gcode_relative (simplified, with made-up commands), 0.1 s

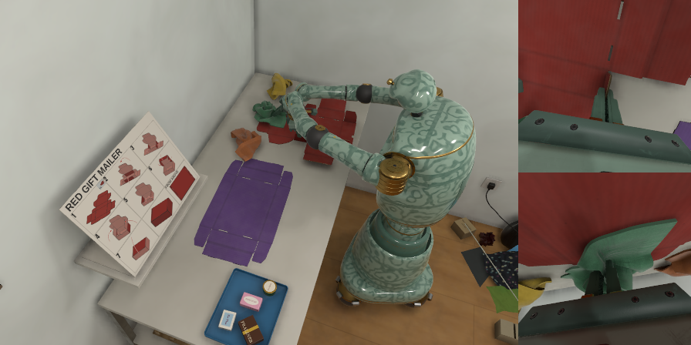R 784 -162 22, 63 22 -75, -32 95 0, 7. L 588 -55 52, -16 -16 -97, -26 96 -12, 2. Base. Camera 34 1212 1296, 35 -57 -74, -85 -52 0

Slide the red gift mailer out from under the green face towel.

T1 G91 G1 X-0.1 Y0.2 Z7.1 A0.0 B0.0 C0.0 S4.1
T2 G91 G1 X0.0 Y0.0 Z0.0 A0.0 B0.0 C0.0 S0.0
